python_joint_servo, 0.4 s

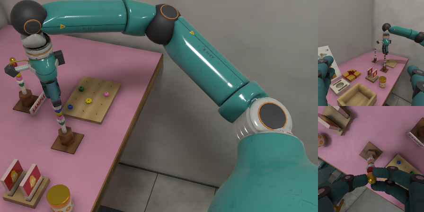R joints 139 62 -82 71 -72 105 -89, 599 -206 977, -1 -1 -100, 65 -76 0, 4, tips 0 -13 129, 12 10 131, -12 7 130. L joints 53 66 56 127 -68 78 -88, 399 274 1151, 61 -79 -7, -80 -60 -6, 126, tips 0 75 145, 12 -74 147, -12 -74 147. Torso joints 302. Base. Camera 162 346 1654, 20 -65 -73, -96 -29 0
right.servo_j([2.432, 1.080, -1.431, 1.235, -1.258, 1.834, -1.561])
right.gripper.move(0.004)
right.move_thumb(0.000, -0.013, 0.129)
right.move_index(0.012, 0.010, 0.131)
right.move_middle(-0.012, 0.007, 0.130)
left.servo_j([0.928, 1.148, 0.976, 2.218, -1.189, 1.366, -1.529])
left.gripper.move(0.126)
left.move_thumb(0.000, 0.075, 0.145)
left.move_index(0.012, -0.074, 0.147)
left.move_middle(-0.012, -0.074, 0.147)
torso.move(0.302)
base.move(0.000, 0.000, 0.000)

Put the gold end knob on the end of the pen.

right.servo_j([2.414, 1.086, -1.431, 1.257, -1.263, 1.813, -1.551])
right.gripper.move(0.000)
right.move_thumb(0.000, -0.010, 0.128)
right.move_index(0.012, 0.006, 0.128)
